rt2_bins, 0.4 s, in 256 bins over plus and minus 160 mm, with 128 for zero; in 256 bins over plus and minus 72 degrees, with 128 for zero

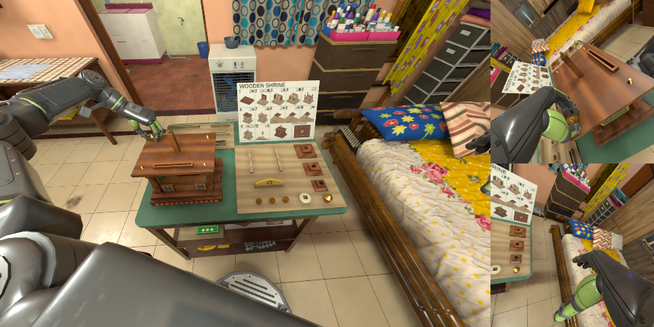R 409 -320 1183, 0 0 -100, 96 -26 0, 96, tips 15 -12 123, 21 106 124, 4 106 125, -13 107 122, -28 104 102. L 453 517 980, 0 1 -100, -33 94 1, 15, tips 15 -31 124, 24 -59 125, 7 -63 125, -11 -43 56, -22 -42 51. Base. Head 18 50. Camera 94 24 1416, 61 20 -77, 31 -95 0

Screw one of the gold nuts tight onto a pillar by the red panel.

0 129 127 127 128 128 128 0 128 128 128 128 128 128 128 128 128 128 128 128 128 128 128 129 129 128 127 128 80 255 128 131 130 128 127 128 128 126 129 128 128 128 128 128 128 128 128 128 128 128
